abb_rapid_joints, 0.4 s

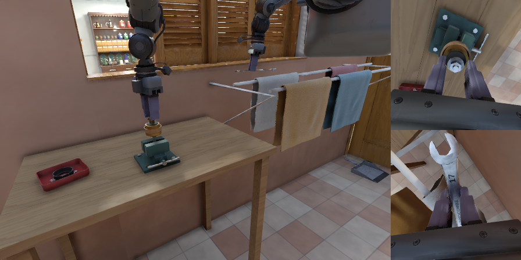R joints 2 120 -11 133 -55 13 -74, 339 -410 257, 12 7 -99, 50 -87 0, 18. L joints 112 33 -129 99 -61 14 -138, 509 227 174, 0 0 -100, -93 36 0, 33. Torso joints 449. Base. Camera 65 742 370, 45 -82 -36, -88 -46 -4
T_ROB_R: MoveAbsJ [1.7,119.7,-11.1,133.3,-55.0,13.3,-74.3], vmax, fine, tool0;
T_ROB_R: g_MoveTo 18.0;
T_ROB_L: MoveAbsJ [111.6,33.2,-128.6,98.7,-61.4,13.8,-137.9], vmax, fine, tool0;
T_ROB_L: g_MoveTo 33.0;
Set_torso [448.7];
Set_base [0.0,0.0,0.0];

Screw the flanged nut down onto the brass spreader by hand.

T_ROB_R: MoveAbsJ [1.7,119.7,-11.1,133.3,-55.1,13.3,-74.3], vmax, fine, tool0;
T_ROB_R: g_MoveTo 7.7;
T_ROB_L: MoveAbsJ [111.0,33.5,-127.6,98.6,-62.2,13.4,-132.9], vmax, fine, tool0;
T_ROB_L: g_MoveTo 34.2;
Set_base [0.0,0.1,0.0];
